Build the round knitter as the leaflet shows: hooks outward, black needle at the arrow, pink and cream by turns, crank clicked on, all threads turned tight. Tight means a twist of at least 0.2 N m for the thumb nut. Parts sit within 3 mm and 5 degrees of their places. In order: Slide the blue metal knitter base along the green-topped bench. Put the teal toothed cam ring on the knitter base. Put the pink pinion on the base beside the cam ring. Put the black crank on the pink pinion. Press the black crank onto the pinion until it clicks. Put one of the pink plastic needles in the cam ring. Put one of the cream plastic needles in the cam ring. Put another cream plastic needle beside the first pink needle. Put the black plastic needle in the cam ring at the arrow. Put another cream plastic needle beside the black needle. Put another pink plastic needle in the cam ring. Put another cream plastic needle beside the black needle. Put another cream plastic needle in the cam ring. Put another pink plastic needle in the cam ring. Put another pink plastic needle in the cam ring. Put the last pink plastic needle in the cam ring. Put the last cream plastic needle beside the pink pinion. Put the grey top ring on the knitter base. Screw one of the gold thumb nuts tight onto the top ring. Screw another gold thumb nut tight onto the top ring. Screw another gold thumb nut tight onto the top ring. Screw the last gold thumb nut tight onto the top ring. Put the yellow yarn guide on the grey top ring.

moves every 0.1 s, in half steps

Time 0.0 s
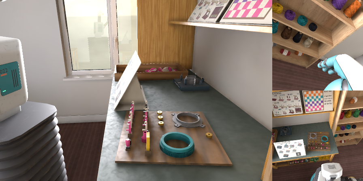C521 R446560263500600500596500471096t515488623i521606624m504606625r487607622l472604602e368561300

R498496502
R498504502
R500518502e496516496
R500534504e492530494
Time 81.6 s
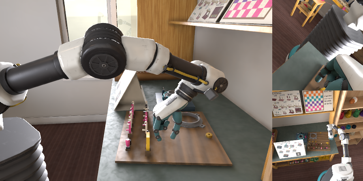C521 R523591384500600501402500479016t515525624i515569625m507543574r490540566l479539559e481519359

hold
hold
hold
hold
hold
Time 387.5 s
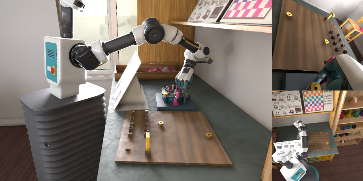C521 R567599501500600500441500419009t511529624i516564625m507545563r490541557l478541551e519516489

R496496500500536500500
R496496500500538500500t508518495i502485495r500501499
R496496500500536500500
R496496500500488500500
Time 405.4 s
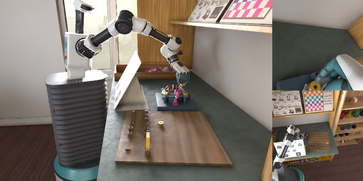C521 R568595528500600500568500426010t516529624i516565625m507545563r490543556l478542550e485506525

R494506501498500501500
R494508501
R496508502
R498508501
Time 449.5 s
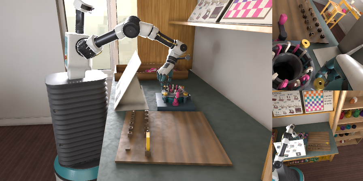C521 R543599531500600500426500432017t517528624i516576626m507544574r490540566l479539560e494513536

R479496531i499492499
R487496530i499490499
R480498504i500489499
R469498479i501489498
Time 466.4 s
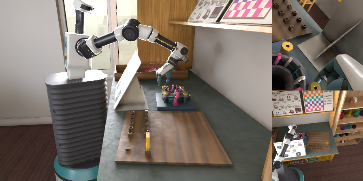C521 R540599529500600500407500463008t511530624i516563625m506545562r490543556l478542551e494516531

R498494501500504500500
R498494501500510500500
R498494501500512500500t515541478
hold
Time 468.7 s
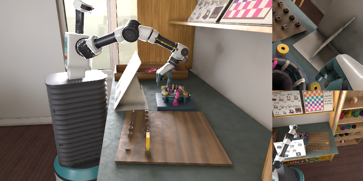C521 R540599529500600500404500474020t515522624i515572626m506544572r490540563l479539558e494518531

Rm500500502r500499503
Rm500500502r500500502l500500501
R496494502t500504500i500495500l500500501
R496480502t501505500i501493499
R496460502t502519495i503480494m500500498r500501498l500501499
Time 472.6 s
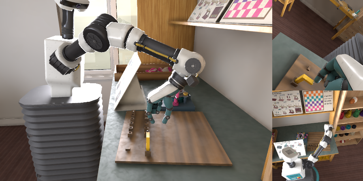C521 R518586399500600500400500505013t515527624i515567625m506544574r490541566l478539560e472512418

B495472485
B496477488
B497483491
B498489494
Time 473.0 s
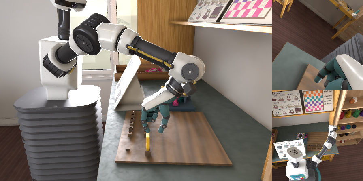C521 R513586386500600500400500509013t515527624i515567625m506544574r490541566l478539560e468512405

hold
hold
hold
hold
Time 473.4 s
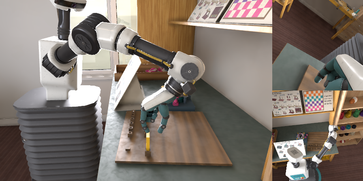C521 R513586386500600499400500509013t515527624i515567625m506544574r490541566l478539560e467512404

hold
R491498520
R485498542500498500500
R479506562500496500500
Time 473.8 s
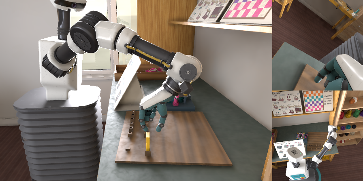C521 R512586390500600499400500508013t515527624i515567625m506544574r490541566l478539560e466511404

R477518563
R483536546
R492542524503498500500
R496530507
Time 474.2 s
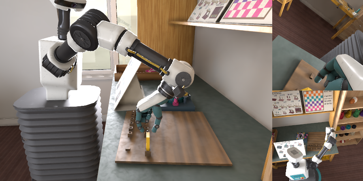C521 R510593398500600500400500507013t515527624i515567625m506544574r490541566l478539560e466510404

hold
R497498503
hold
hold
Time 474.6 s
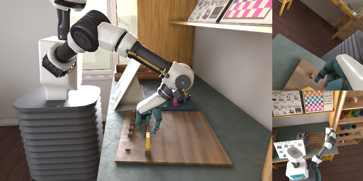C521 R509594398500600500400500506013t515527624i515567625m506544574r490541566l478539560e467510404

hold
hold
R499496501
hold
R499496501
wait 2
R499510501
R497522503
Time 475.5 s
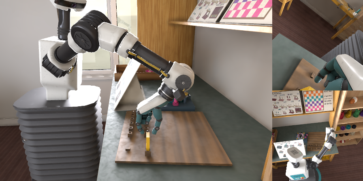C521 R510595398500600501400500506013t515527624i515567625m506544574r490541566l478539560e467511404

R497532503499498499500
R497528503
R497516503
R497504503
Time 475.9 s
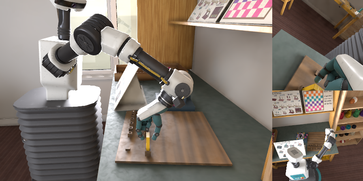C521 R510601398500600500400500506013t515527624i515567625m506544574r490541566l478539560e469513404

hold
hold
Rt500506500i500495500
hold
Ri500495500
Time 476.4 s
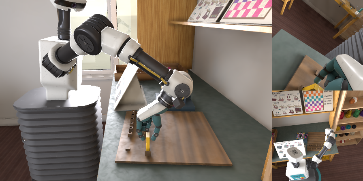C521 R510601398501600500400501506007t515531624i516563626m506544574r490541566l478539560e469513404

Rt500505500i500495500
Rt500504500i501495500
Rt500504500i501494500
Rt500501499i500498499
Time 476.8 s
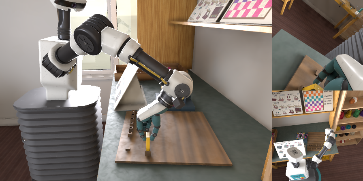C521 R510601398500600500400500506001t515535625i516559626m506544574r490541566l478539560e469513404

Rt500506498i500493498m500500499r500500499l501500499
Rt501512496i502489496m500500497r500500497l501500497
Rt501515495i502486495
Rm500500497r500500497
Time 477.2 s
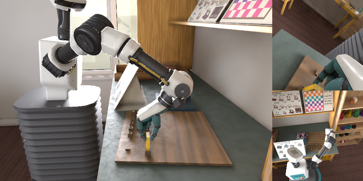C521 R510601398500600500400500506000t515535624i516558626m506544573r490541565l479540558e469513404

Rt501515495i502486495m500500497r500500497l500500498
Rm500500497l501500498
Rt502514495m500500497r500500497l501501498
Rm500500497r500500497l500501498
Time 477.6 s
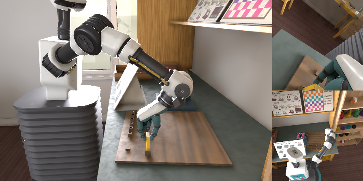C521 R510601398500600500400500506000t515536624i516558625m506544569r490540561l479540555e469513404

hold
R499490501m500500497r500501497l500500498
R499486501
R499478501m500500497l500501498
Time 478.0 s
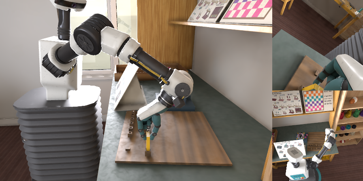C521 R510600398500600500400500506000t515536624i516558626m507544566r490541558l479540553e468512404

R497476503r499501499
R497470503
R497462503
R499446501m500501499r500501499
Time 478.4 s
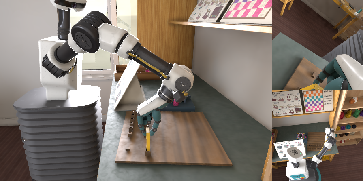C521 R510595398501600500400501506000t515536624i516558626m507544564r490542557l478542551e467510404

R499426501
R497402500
R493388496499494501500
R485402476500480503500
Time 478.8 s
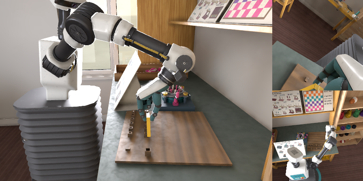C521 R510578397501600500400501504000t515536624i516558626m507545563r490543556l478542551e462504405

R477434456500464503500
R473468437501454504500
R473488434501454504500
R481498454501470504500
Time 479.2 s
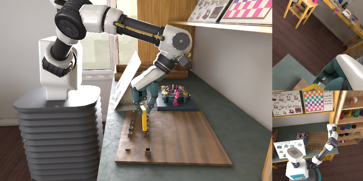C521 R505570387499600501402499478000t515536624i516558626m507545563r490543556l478542551e456501402

R490500481500486503500
hold
hold
hold
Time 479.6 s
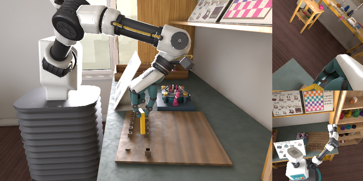C521 R504570385497600501404498473000t515536624i516558626m507545563r490543556l478542551e456501401

hold
hold
R496496501
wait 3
B500502503
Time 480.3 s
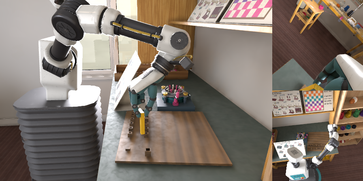C521 R504570384497600501404498473000t515536624i516558626m507545563r490543556l478542551e455501401

B502507510
R497496506 B504516521
B505525533
B506533545
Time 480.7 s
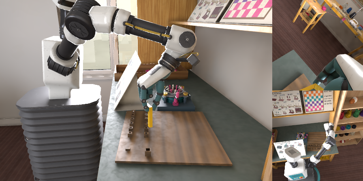C521 R513571399497600501406498466000t515536624i516558626m507545563r490543556l478542551e462501410

B507540555
B508546564
B509552571
B510557578
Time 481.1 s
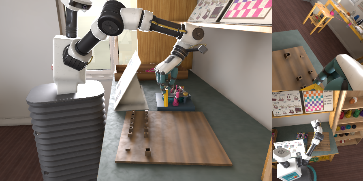C521 R532570442497600500414498449000t515536624i516558626m507545563r490543556l478542551e478501441

B510559580
B510560582
B509560582
B509559581
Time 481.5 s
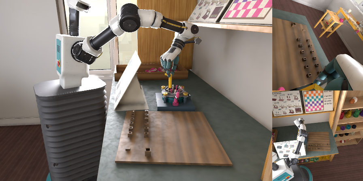C521 R544570499497600499428497430000t515536624i516558626m507545563r490543556l478542551e492501485

B509558580
B509554574
B508550568
B508543558
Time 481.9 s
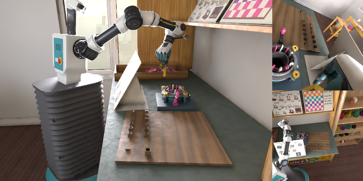C521 R543570551497600499444497417000t515536624i516558626m507545563r490543556l478542551e495501527

B507537551
B506528539
B504520528
B502511515
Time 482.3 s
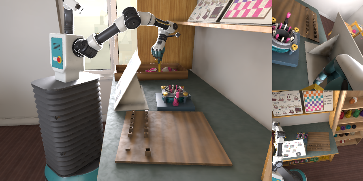C521 R539570576497600498453497412000t515536624i516558626m507545563r490543556l478542551e493502551

hold
hold
hold
hold
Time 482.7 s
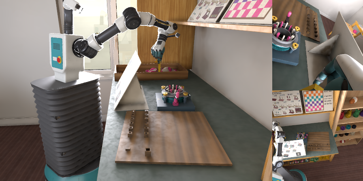C521 R539571576497600499453498412000t515536624i516558626m507545563r490543556l478542551e493502553

hold
hold
hold
hold
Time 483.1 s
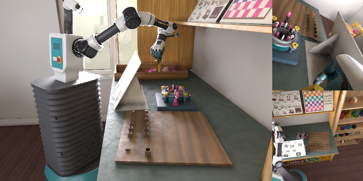C521 R538570577497600499453498412000t515536624i516558626m507545563r490543556l478542551e493501553

R509492486500488500500
R519488477500474502500
R513482471498462502500
R499482472498454500500
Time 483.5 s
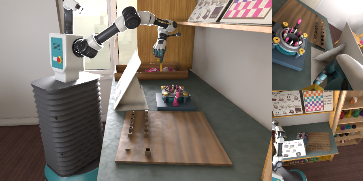C521 R541569572496600498470497405000t515536624i516558626m507545563r490543556l478542551e492501551

R489480476498450500500
R489482474500448500500
R502484452500452500500
R521488427498456500500
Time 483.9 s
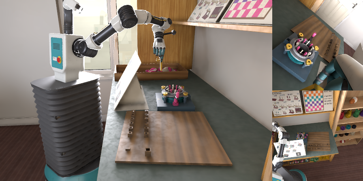C521 R540566567497600497500497400000t515536624i516558626m507545563r490543556l478542551e488500539

R544496406498472500500
R559504394
R567508389498504500500
R569508389498512500500t502513496
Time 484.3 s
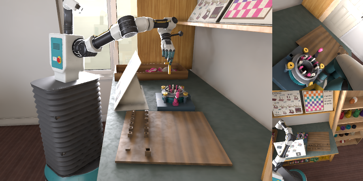C521 R553567545497600496511497401000t515536624i516558626m507545563r490543556l478542551e488512524

R571508389496518500500
R571510391496520500500
R566510401498520500500
R558508412498520498500
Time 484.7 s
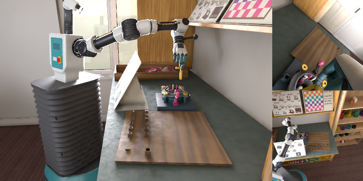C521 R566570525495600496499496400001t516536624i516558626m507545563r490543556l478542551e492516527

R551518422498518498500
R541546440498516498500
R530572455498512498500
R515582477
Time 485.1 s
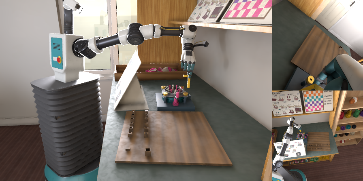C521 R574580514495600496489495401001t516536624i516558626m507545563r490543556l478542551e498522537

R502566490
R496536500
hold
R494496502
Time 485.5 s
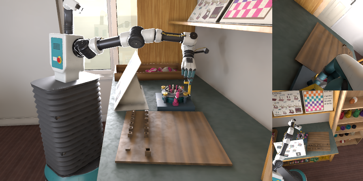C521 R575588514495600496489495401001t516536624i516558626m507545563r490543556l478542551e500527538

hold
hold
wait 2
R490494502
hold
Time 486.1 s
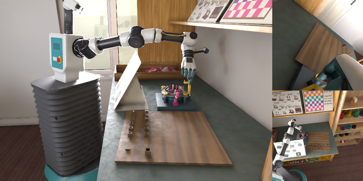C521 R575588514495600495489495401001t516536624i516558626m507545563r490543556l478542551e500527538

hold
hold
hold
R494498500502498498500
R492502498506494498500
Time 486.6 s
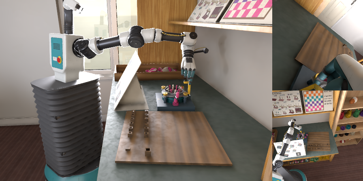C521 R575588514496600496489496401001t516536624i516558626m507545563r490543556l478542551e500526537

R492506498
R492508498504496500500
R494508500
R494508502
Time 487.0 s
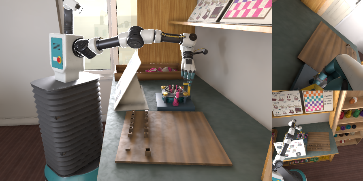C521 R574590514496600498492498400001t516536624i516558626m507545563r490543556l478542551e499527535

R494508502
R492508500
R492508500
R494506500
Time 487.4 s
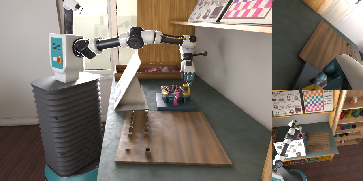C521 R574592514496600498492498400001t516536624i516558626m507545563r490543556l478542551e499527535

R494506500
R494506500
R494508500
R494508500
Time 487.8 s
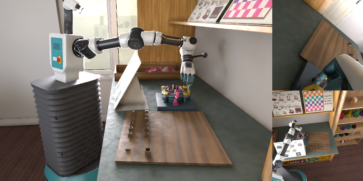C521 R574594514496600498492498400001t516536624i516558626m507545563r490543556l478542551e499528535

R494506500
R492506500
R492504500
hold
R494496500
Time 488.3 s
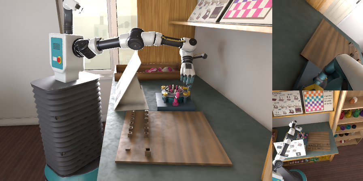C521 R574596514496600498492498400001t516536624i516557626m507545563r490543556l478542551e500529535

hold
hold
Ri503485494
hold
